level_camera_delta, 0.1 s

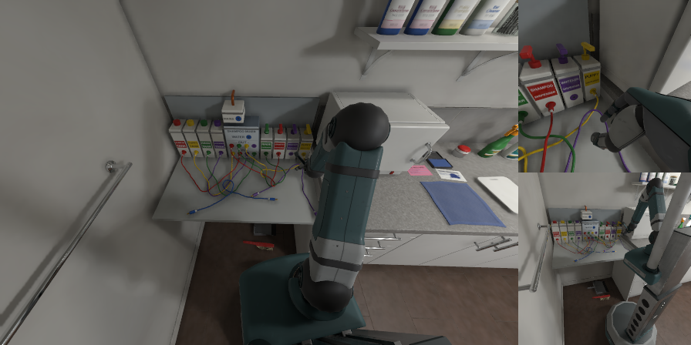R 212 676 618, -43 81 41, 78 10 62, 13, tips 15 27 124, 15 67 125, 6 44 73. Base. Head -10 49. Camera 1660, 0 76 65, 100 0 0

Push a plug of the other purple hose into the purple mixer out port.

R459499487496479488487t501514496i502486496m500500498
